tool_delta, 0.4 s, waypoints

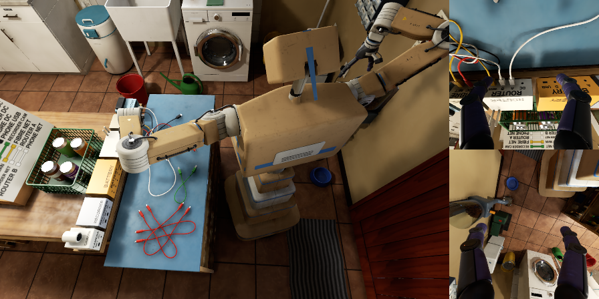R 593 811 851, 0 100 0, -97 0 -24, 126, tips 0 -74 146, 0 74 147. L -452 962 515, -33 94 3, -8 1 -100, 113, tips 0 65 147, 0 -64 147. Base. Camera 1077, -3 88 48, 100 3 0

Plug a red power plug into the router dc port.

R501500500 L535536503513489521476t500489500i500515500 B500500500
